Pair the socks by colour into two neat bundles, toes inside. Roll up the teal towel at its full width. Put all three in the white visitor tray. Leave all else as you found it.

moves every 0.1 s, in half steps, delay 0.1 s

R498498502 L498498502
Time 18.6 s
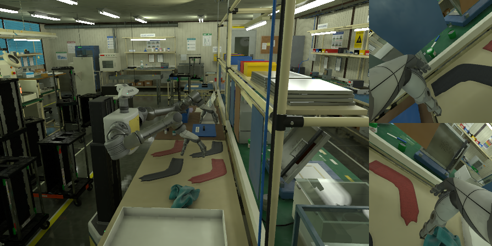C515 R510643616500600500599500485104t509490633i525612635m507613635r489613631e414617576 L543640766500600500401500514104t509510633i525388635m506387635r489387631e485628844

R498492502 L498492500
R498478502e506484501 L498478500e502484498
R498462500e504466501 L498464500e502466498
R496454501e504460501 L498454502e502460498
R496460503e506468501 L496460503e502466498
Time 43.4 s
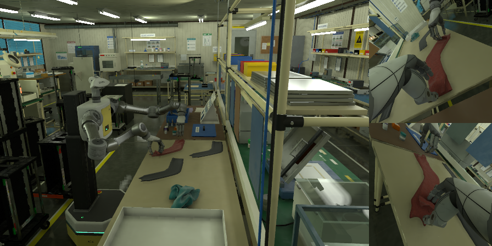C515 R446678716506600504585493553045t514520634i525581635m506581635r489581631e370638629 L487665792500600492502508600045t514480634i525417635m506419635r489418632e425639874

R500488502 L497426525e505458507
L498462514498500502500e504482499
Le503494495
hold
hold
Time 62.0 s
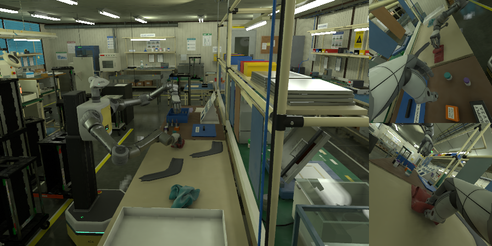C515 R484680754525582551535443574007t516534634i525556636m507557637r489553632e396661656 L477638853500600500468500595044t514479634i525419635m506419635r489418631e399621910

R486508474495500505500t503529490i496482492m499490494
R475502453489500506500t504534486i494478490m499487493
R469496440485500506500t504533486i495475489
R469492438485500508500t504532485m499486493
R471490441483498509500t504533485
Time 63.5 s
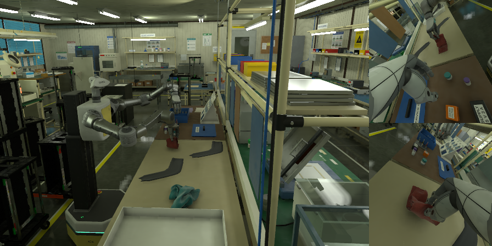C515 R476664746500600498535502594003t516535634i526554636m501555636r488551631e411629660 L478638853500600500468500595044t514479634i525419635m506419635r489418631e399621910

R510482571465486509500t505537484
R511488573465486507500t505537484
R511496573467486507500t505537484m501486492
R510506569469486507500t505537484m500485492
R510516567468484505500t505538484
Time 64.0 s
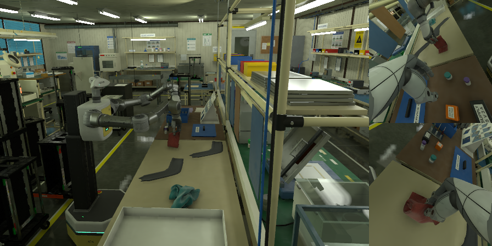C515 R480660765493593464520536591003t516535635i525553635m510556637r489552632e428615694 L478638853500600500468500595044t514479634i525419635m506419635r489418631e399622910

R510524567468484505500t505538484
R508532568470486502500t505538483
R509540563472486502500t505538483
R509544563472486500500t505538483
R509546563472486500500t505538483
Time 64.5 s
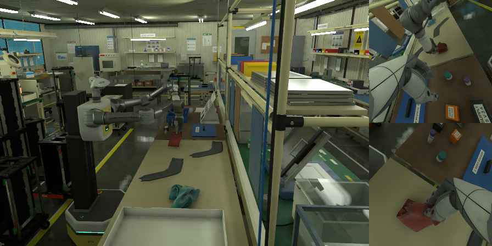C515 R483667780494581442508559581003t516535635i525553635m504555637r489552632e431613721 L478638853500600500468500595044t514479634i525419635m506419635r489418631e399621910

R506540554476488499500t505538483
R502522528t505538483
Rt505538483
R497498494502498498500t505538483
Rt505538483
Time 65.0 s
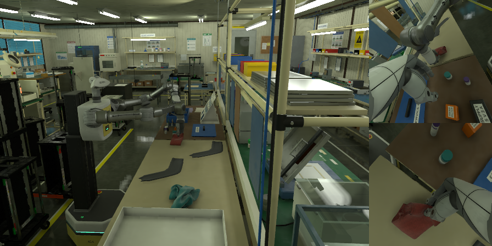C515 R485674790498570429502571570003t516534635i525553635m504555637r489552632e427616746 L478638854500600500468500595044t514479634i525419635m506419635r489418631e399621910

Rt505538483
Rt505538483
Rt505538483
R495498495t505538483
Rt505538483
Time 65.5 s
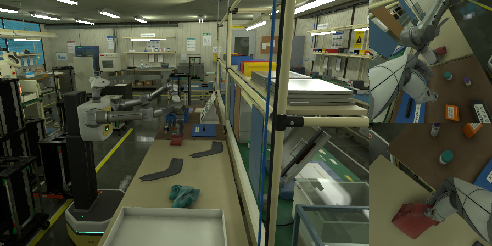C515 R485674790499571429502571571003t516534635i525553635m504555637r489552632e427616746 L478638853500600500468500595044t514479634i525419635m506419635r489418631e399622910

Rt505538483
R495498497t505538483
Rt505538483
Rt505538483
Rt505538483
Rt505538483
Rt505538483
Rt505538483
Rt505538483
Rt505538483
Rt505537484i494481491m501487493
R496496499502500500500t502525491i498495498m501497497r500508501
R496494499504500499500t499502498i500513501m502512500r500522502
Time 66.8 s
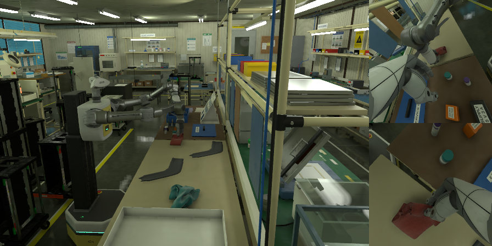C515 R485674790499571430502570571004t516535635i525553635m505556637r489553632e427616745 L478638853500600500468500595044t514479634i525419635m506419635r489418631e399622910

R496492499504500499500t498487499i500525500m502521499r500525501
R496488499506500501500t497482500i499526499m501519499r500524500
R496474503516500500500t497482500i499520498m500514498r500511498
R497458505524500501500t499493500i499508499m500508499r500505498e508480460
R496450501532500499500t500499500i500501500e514478443
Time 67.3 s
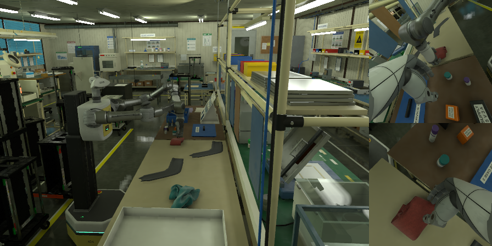C515 R485670791499577436502564577045t513519634i525582635m506578635r489581632e428615741 L478638854500600500468500595044t514479634i525419635m506419635r489418631e399622910

R497448494534500499500
R498456484536500501500
R499460476536500501500t500501500i500499500
R496464470536500501500
R495466466536500501500
